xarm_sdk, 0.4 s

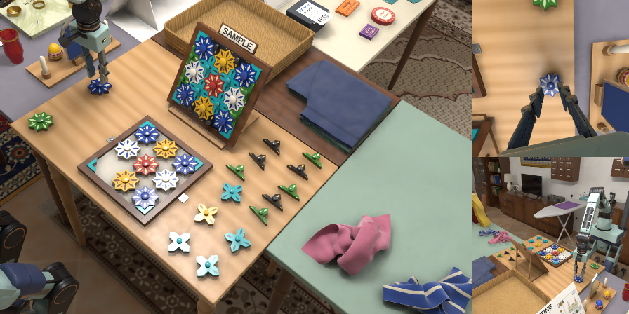R 582 130 65, -1 0 -100, -19 98 0, 36. Base. Camera -37 -828 1142, 50 33 -80, 65 -75 9
arm.set_servo_cartesian([582.0, 129.7, 65.0, -180.0, -0.5, -169.3])
arm.set_gripper_position(220)
base.move(0.0, 0.0, 0.0)

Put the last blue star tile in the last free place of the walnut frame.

arm.set_servo_cartesian([583.9, 131.7, 64.5, -180.1, -0.1, -169.3])
base.move(-0.2, -0.3, 0.0)
